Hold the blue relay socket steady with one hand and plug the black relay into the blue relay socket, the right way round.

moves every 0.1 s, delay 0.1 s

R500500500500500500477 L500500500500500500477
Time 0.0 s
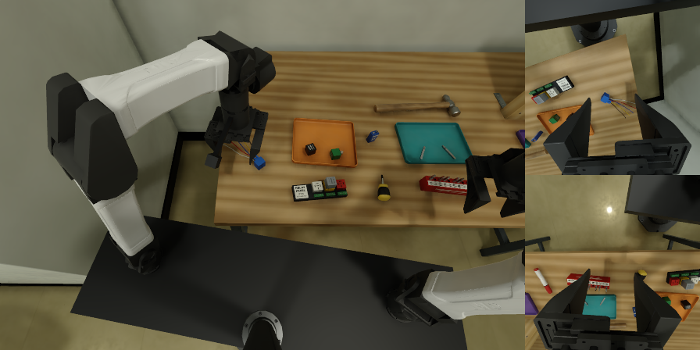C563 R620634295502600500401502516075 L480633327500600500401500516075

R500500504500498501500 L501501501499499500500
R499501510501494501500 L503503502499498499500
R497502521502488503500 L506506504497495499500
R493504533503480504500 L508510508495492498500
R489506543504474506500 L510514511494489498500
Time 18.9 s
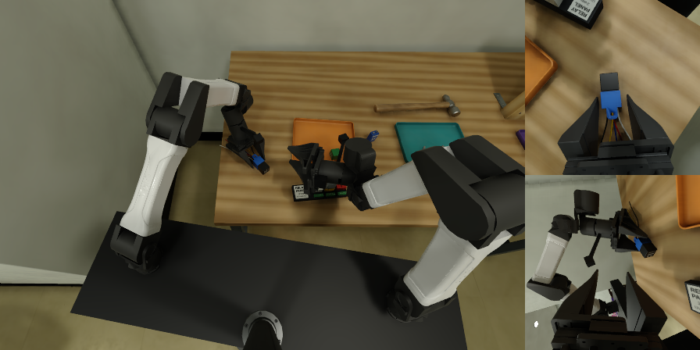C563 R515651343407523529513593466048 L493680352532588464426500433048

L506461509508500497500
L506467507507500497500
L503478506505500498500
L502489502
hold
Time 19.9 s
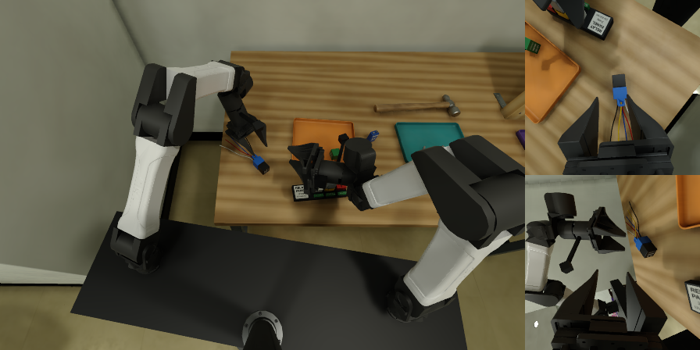C563 R515651343407523529513593466048 L495666356536589472426509433048

hold
hold
hold
hold
hold
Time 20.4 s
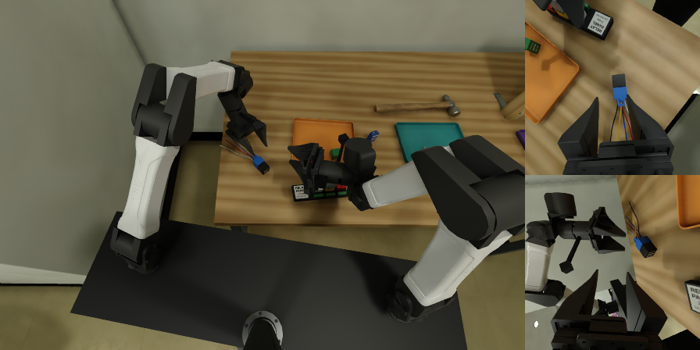C563 R515651343407523529513593466048 L495667356536589472426509433048

done
